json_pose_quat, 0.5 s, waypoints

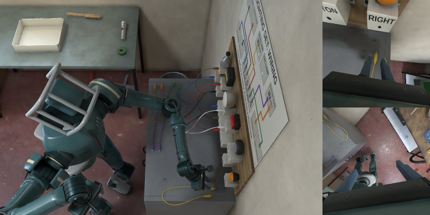R 323 -252 1339, 0 0 -100, 0 -100 0, 110. L 640 142 964, 54 20 -82, 36 -93 1, 25. Base. Camera 671 -365 2421, -26 46 -85, 88 47 -1
{"right": {"position": [0.323, -0.252, 1.339], "rotation": [0.000, -1.000, 0.000, 0.000], "gripper": 0.110}, "left": {"position": [0.640, 0.142, 0.964], "rotation": [0.051, -0.937, -0.178, -0.297], "gripper": 0.025}, "base": [0.000, 0.000, 0.000]}

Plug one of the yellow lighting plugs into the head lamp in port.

{"right": {"position": [0.322, -0.252, 1.340]}, "left": {"position": [0.651, 0.146, 0.953], "rotation": [0.049, -0.936, -0.177, -0.299]}}
